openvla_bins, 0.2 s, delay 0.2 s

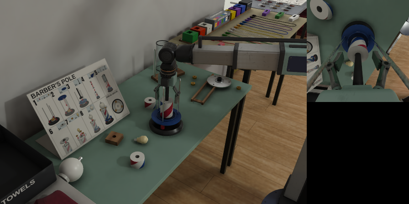R 60 -13 1340, -1 83 56, 94 20 -28, 78. Base. Camera 893, 0 -83 -56

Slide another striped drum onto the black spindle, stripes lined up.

128 108 114 128 128 128 207 128 128 128
